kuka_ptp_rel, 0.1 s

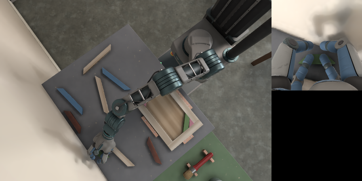R joints -50 61 58 61 -26 13 120, 857 146 901, 73 30 -62, -13 -82 -56, 28, tips 0 -24 158, 24 0 158, 0 23 157, -24 0 158. Torso joints 544. Base. Camera 609 138 1878, -11 -14 -98, -79 61 0

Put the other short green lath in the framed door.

PTP_REL {A1 0.14, A2 -0.14, A3 0.34, A4 -0.06, A5 0.02, A6 -0.26, A7 -0.12}
GRIP(28.5)
